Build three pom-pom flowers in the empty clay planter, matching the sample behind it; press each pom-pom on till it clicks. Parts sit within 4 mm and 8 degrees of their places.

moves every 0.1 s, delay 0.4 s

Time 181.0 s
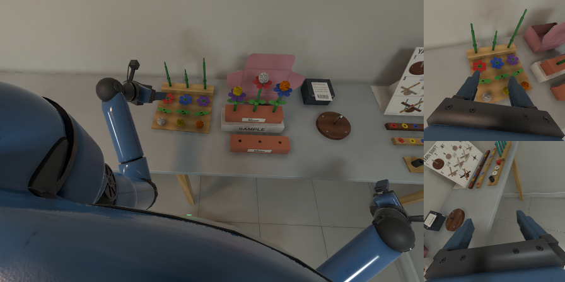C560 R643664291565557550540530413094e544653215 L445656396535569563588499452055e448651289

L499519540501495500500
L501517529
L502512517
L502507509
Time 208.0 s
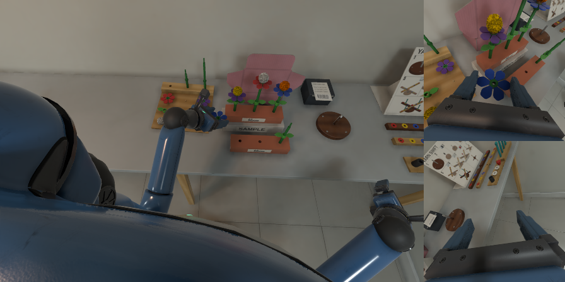C560 R643664291565557550539530413094e544653216 L508662368558563551566500424069e455654266

L548485481499507500500
L549486482500507500500
L548488485500506499500
L541491491500505499500
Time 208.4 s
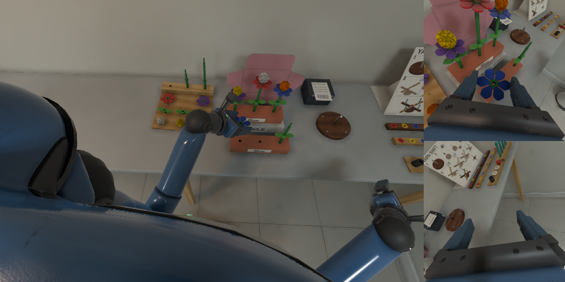C560 R643664291565557550539530413094e544653215 L531655355564563544556500417069e457654268

L532496498
L520499502500501500500
L511500503
L505500502
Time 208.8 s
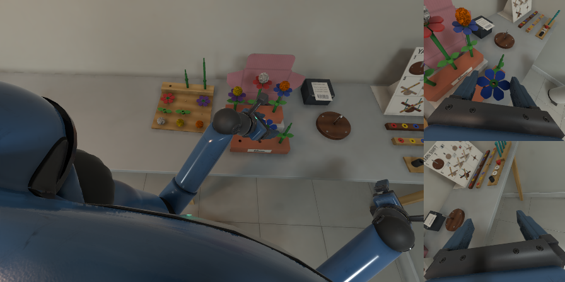C560 R643664291565557550539530413094e544653215 L550650349568563538549500413069e464653275

L502501501
L501500501
hold
hold
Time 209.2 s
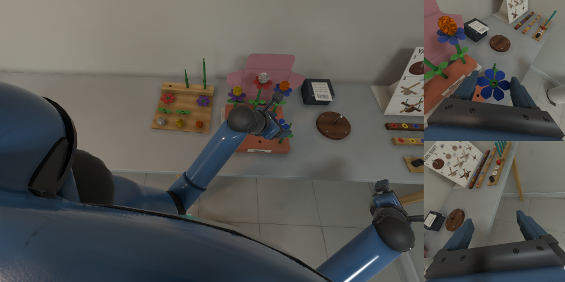C560 R643664291565557550539530413094e543653215 L560649349569563536547500412069e470652280

hold
L509500505
L519501510
L526502514
L529502515
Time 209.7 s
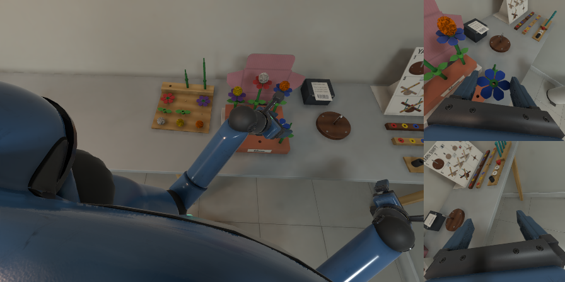C560 R643664291565557550540530413094e544653215 L561649349569563536547500412069e471652280

L522504511
L512507506
L504508502
L500507500
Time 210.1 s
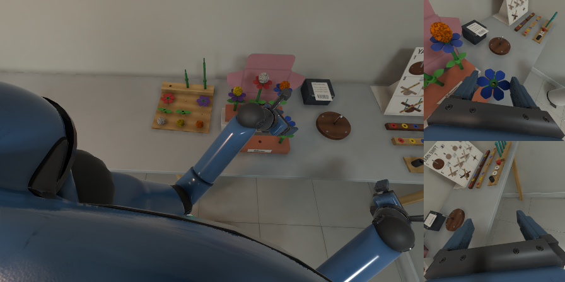C560 R643664291565557550540530413094e544653216 L566649353569563536547500412069e476650285

hold
L500502500
hold
hold
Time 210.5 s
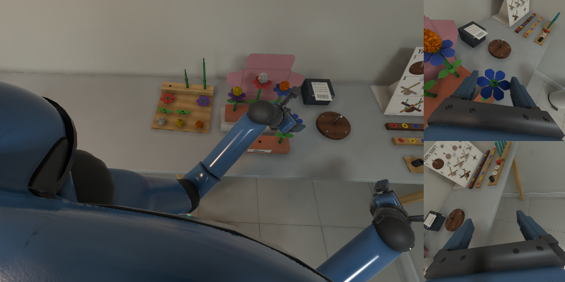C560 R643664291565558550539530413094e543653215 L575652357569563536547500412069e480648287

L500504500
L499509500
L499511499
L500509499500500500514
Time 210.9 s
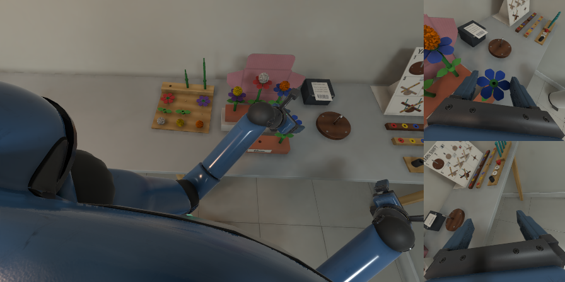C560 R643664291565557550540530413094e543653215 L575654357569563536547500412069e479648287

L501505500
hold
hold
hold
